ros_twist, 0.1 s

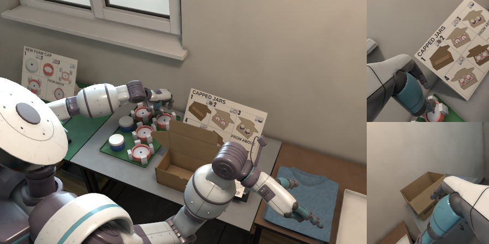R 513 -535 531, 65 -49 -58, -61 -79 0, 83, tips 21 -14 152, 22 125 154, 8 54 93. L 837 308 219, 23 9 -97, -95 23 -20, 16, tips 22 -30 153, 23 -80 154, 8 -54 92. Base. Camera -129 -640 1376, 56 48 -68, 63 -77 -2

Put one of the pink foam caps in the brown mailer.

right_twist: {linear: {x: 0.000, y: 0.000, z: 0.000}, angular: {x: 0.00, y: 0.00, z: 0.00}}
right_gripper: {position: 0.084}
right_thumb: {thumb_x: 0.000, thumb_y: 0.000, thumb_z: 0.000}
right_index: {index_x: 0.000, index_y: 0.000, index_z: 0.000}
right_middle: {middle_x: 0.000, middle_y: 0.000, middle_z: 0.000}
left_twist: {linear: {x: 0.003, y: 0.161, z: -0.145}, angular: {x: 0.88, y: -0.10, z: -0.06}}
left_gripper: {position: 0.013}
left_thumb: {thumb_x: 0.005, thumb_y: -0.034, thumb_z: -0.010}
left_index: {index_x: 0.006, index_y: 0.052, index_z: -0.011}
left_middle: {middle_x: 0.000, middle_y: 0.000, middle_z: 0.000}
cmd_vel: {linear: {x: 0.000, y: 0.000}, angular: {z: 0.00}}
